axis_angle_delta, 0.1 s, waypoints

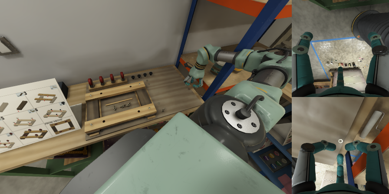R 256 -649 59, 0 0 -100, -56 -83 0, 26, tips 0 -21 133, 19 11 132, -18 10 132. L 347 395 282, 0 0 -100, 0 -100 0, 142, tips 0 82 147, 71 -41 147, -71 -41 147. Base. Head -42 52. Camera 79 -52 603, 45 -41 -79, -68 -74 0

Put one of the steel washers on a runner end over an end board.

right position: -0.1 0.0 -0.4; thumb: 0.0 0.0 0.0; index: 0.0 0.0 0.0; middle: 0.0 0.0 0.0
left position: 0.0 0.0 0.0; rotation: -0.67 -0.74 0.06 0.1
base: 0.0 0.0 0.0
